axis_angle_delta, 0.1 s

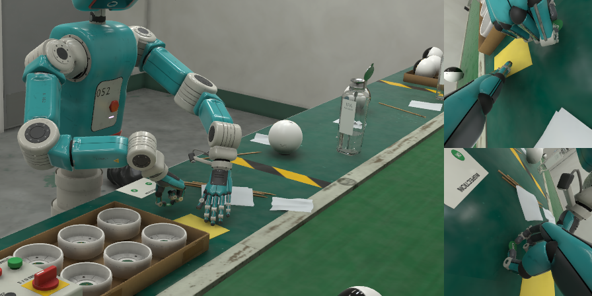R 359 -109 12, -3 3 -100, 35 94 2, 6, tips 11 19 72, 12 40 73, 4 29 45, -7 28 39, -14 27 36. L 438 -50 3, -2 15 -99, -42 89 15, 19, tips 36 -69 49, 18 -94 64, 3 -101 68, -12 -95 64, -26 -82 56. Camera 1203 -1303 630, -49 81 -31, 84 54 7

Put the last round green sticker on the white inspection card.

right position: -2.5 1.4 0.0; rotation: 0.07 0.10 -0.99 0.9; gripper: 0.0; thumb: 0.0 0.3 -0.1; index: 0.0 -0.3 -0.1; middle: 0.0 0.0 0.0; ring: 0.0 -0.1 0.0; little: 0.0 0.0 0.0
left position: -0.1 0.1 -0.1; rotation: 0.88 0.47 0.03 0.5; gripper: 1.5; thumb: 0.0 0.0 0.0; index: 0.0 0.0 0.0; middle: 0.1 0.7 0.7; ring: 0.0 0.0 0.0; little: 0.0 0.0 0.0
